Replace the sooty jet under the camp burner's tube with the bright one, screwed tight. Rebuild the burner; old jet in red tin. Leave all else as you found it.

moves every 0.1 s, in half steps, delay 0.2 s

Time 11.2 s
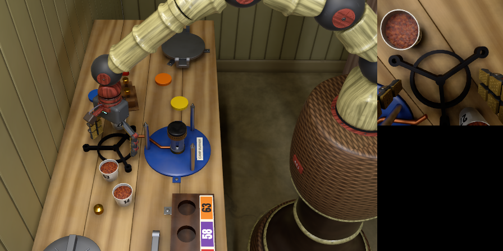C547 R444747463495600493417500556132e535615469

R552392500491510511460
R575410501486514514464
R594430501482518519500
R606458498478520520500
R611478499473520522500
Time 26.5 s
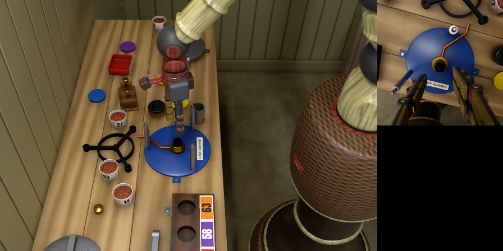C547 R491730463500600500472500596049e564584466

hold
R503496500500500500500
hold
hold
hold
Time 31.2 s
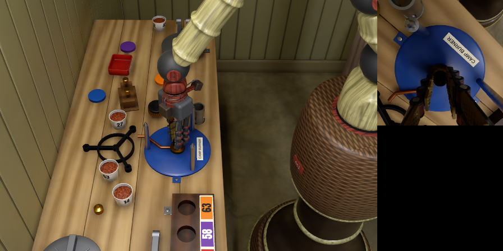C547 R491743463500600500582500443023e557591465

R500494500497380500500
R500494500497382500500
R500494500499382502500
R500494500499380502500
R500494500499378502500
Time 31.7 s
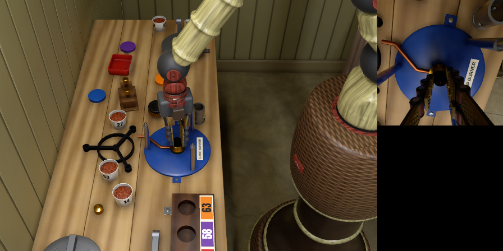C547 R491742463500600500591500542023e557591466

R500494500497380500500
R500494500497388500500
R500494500499426502500
hold
hold
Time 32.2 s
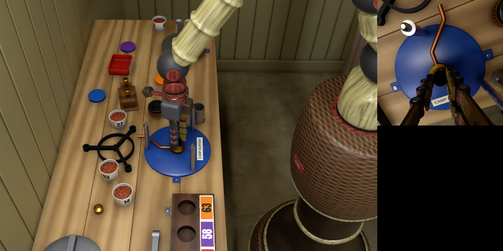C547 R491742463500600500520500598023e557591466

hold
R500494500500500500510
R500494500500500500509
hold
hold
hold
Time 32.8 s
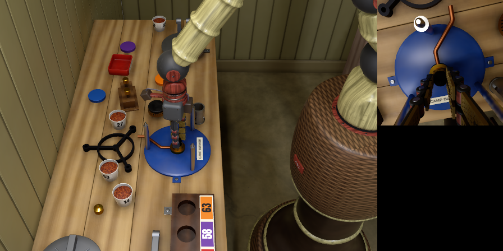C547 R491742463500600500517500598029e557591465

hold
R504498501500526500500
R503498503500570500500
R502498501502604501500
R502498501502618501500
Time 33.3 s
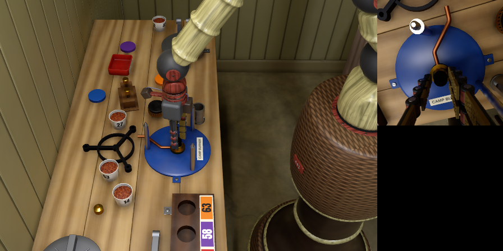C547 R491742463500600500537500593032e557591466

R503496500502620501500
R503496500503620500500
R503496500503620500500
R503498500500620500500
R502498501500620500500
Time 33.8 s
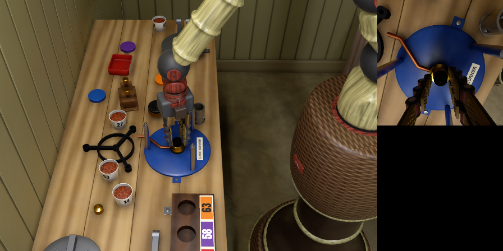C547 R491742463500600500599500516032e557591465

R502496501502620501500
R502496501503620500500
R503498500503620500500
R500498500500620500500
R502498501500620500500
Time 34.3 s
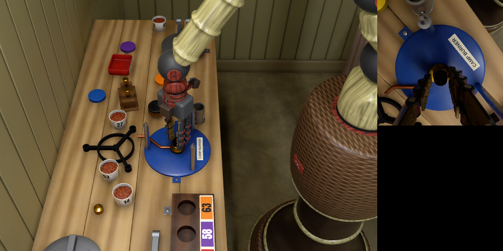C547 R491742463500600501555500416032e557591465

R502496501500620500500
R503496500503620500500
R503496500503620500500
R503498500502620501500
R502498501502620501500
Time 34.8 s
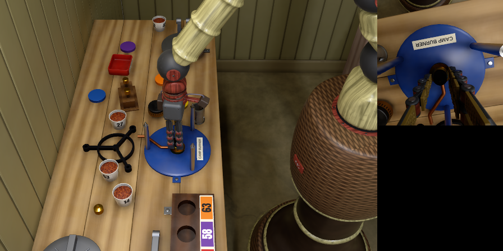C547 R491742463500600500465500406032e557591465

R502498501500620500500
R503498500500620500500
R503498500500620500500
R503496500503618500500
R502496501503620500500
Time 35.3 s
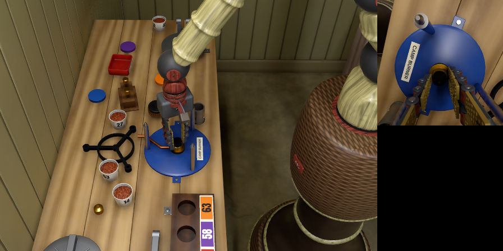C547 R491742463500600500401500483032e558591466

R502496501503620500500
R503498500502620501500
R503498500502620501500
R503498500502620501500
R500496500500594500500
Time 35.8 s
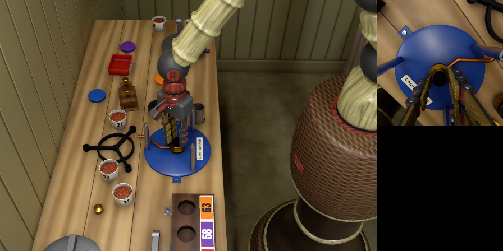C547 R491743463500600500444500583032e558592465

R500496500500550500500
hold
hold
R503496500500500500482
hold
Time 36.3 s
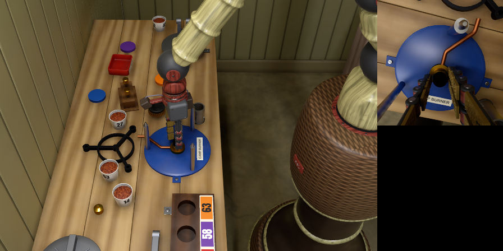C547 R491742463500600500474500597032e558592466

hold
hold
hold
hold
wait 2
R502498501500474500500
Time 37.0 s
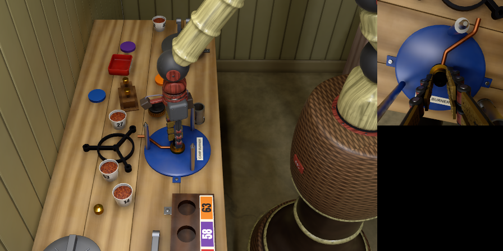C547 R491742463500600500474500597023e558592466

R502498501499430502500
R502496501499396502500
R502496501499382502500
R502496501497380500500
R500496503497380500500
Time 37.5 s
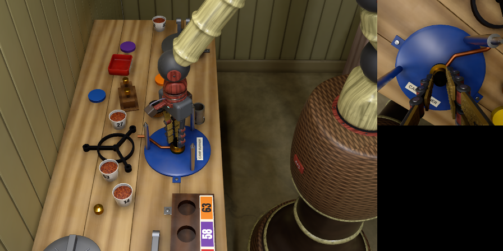C547 R491742463500600500423500564023e558592465

R499496502498380499500
R499496502500380500500
R499496502499380502500
R499496502497380500500
R499496502497380500500
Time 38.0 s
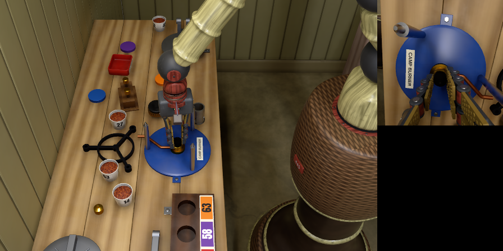C547 R491742463500600500406500466023e558592465

R499496502499380502500
R499496502499380502500
R500496500499380502500
R500496500497380500500
R500496500497380500500
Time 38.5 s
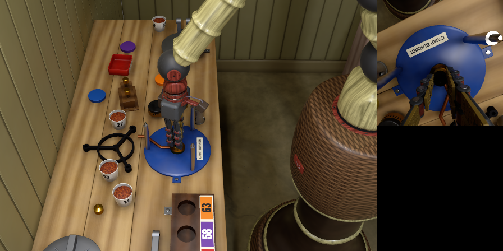C547 R491742463500600501492501400023e558592466

R500496500497380500500
R500494500497380500500
R500494500497380500500
R500494500497380500500
R500494500497380500500
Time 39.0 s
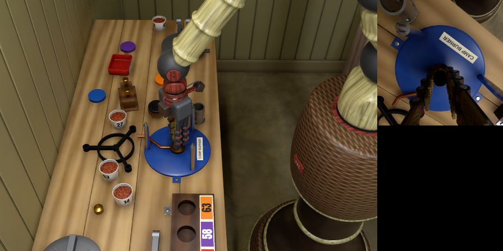C547 R491742463500600500576500435023e558592466

R500494500497380500500
R500494500497380500500
R500494500497380500500
R500494500499380502500
R500494500499380502500
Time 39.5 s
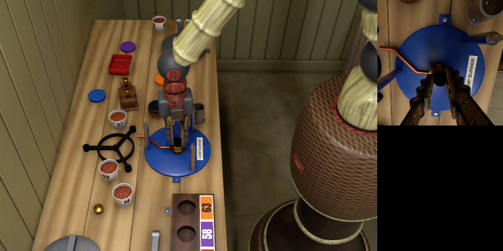C547 R491742463500600500591500542023e558592466

R500494500499380502500
R500494500497380500500
R500494500497406500500
R500494500499450502500
hold
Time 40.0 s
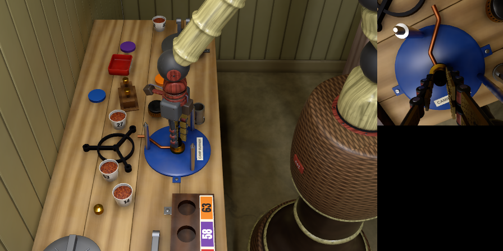C547 R491742463500600500525500597023e558592466

hold
R500494500500500500510
R500494500500500500509
hold
hold
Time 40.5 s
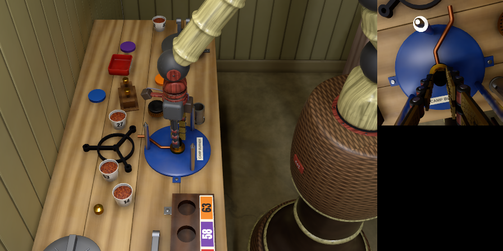C547 R491742463500600500518500598023e558592466

hold
hold
R504498501500508500500
R503498503500548500500
R502498501502590501500
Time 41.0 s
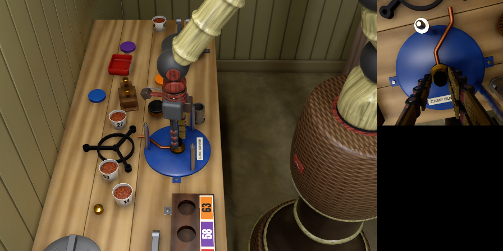C547 R491742463500600500520500598032e559592466

R502498501502614501500
R503496500503618500500
R503496500501620498500
R503498500500620500500
R502498501502620501500
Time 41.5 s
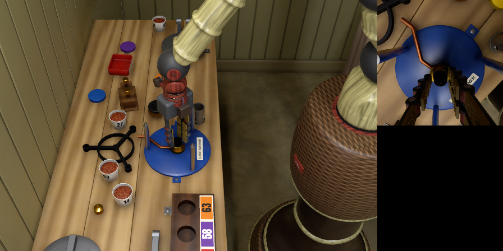C547 R491742463500600500589500545032e559592466

R502498501503620500500
R502496501503620500500
R503498500500620500500
R503496500502620501500
R503496500502620501500
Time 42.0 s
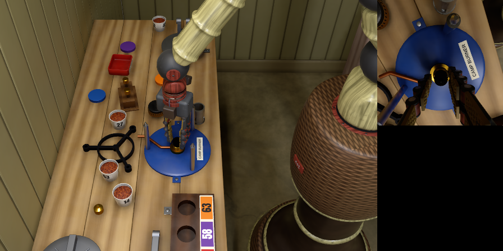C547 R491742463500600500578500437032e559592466

R503496500503620500500
R502498501500620500500
R502498501500620500500
R502498501500620500500
R503496500503620500500
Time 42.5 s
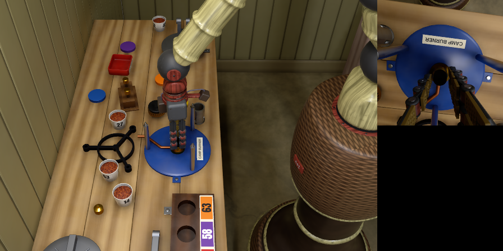C547 R491742463500600500484500401032e559592466

R502496501503620500500
R503496500502618501500
R502498501500620500500
R503498500500620500500
R502498501502620501500
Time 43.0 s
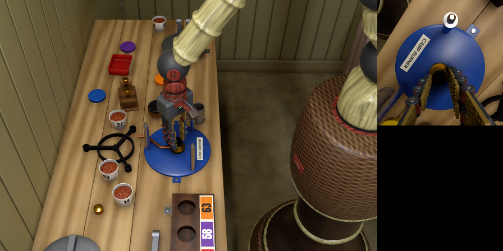C547 R491742463500600500411500454032e559592466

R503496500503620500500
R503496500503620500500
R501496498502620501500
R500498500502620501500
R502498501500620500500
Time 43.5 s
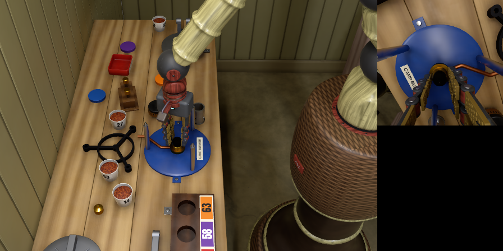C547 R491742463500600500415500553032e559592465

R502498501500612500500
R503496500502572501500
R503496500502530501500
hold
R502498501500500500482
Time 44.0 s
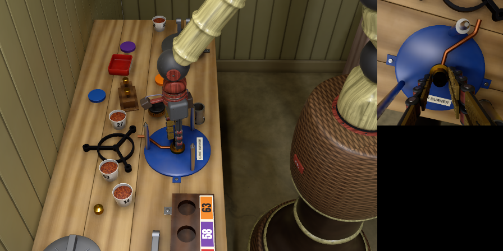C547 R491742463500600500474500597032e559592466

hold
hold
R503496500
hold
hold
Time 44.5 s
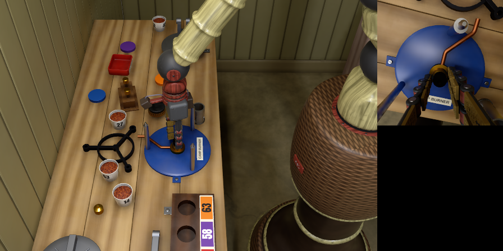C547 R491742463500600500474500597025e559592466

hold
hold
R502496501500492500500
R502496501500454500500
R502496501498412499500
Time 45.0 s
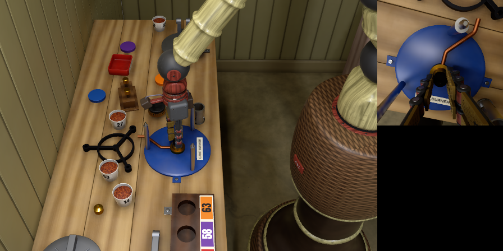C547 R491742463500600500472500596023e559592466

R502496501497386500500
R502496501497380500500
R502496501499380502500
R499496502499380502500
R499496502497380500500
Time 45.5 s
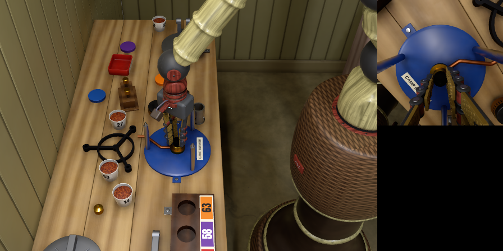C547 R491742463500600500407500537023e559592466

R499496502497380500500
R499494502499380502500
R499494502499380502500
R499494502499380502500
R499494502497380500500
